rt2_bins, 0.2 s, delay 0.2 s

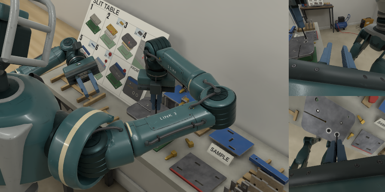R 455 -163 167, 0 0 -100, 40 -91 0, 4. L 410 54 166, -54 -81 -23, -78 58 -23, 26. Base. Camera -498 -694 1070, 67 40 -62, 52 -86 0

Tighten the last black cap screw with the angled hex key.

0 128 128 125 127 128 128 255 128 128 128 128 128 128 194 128 128 128
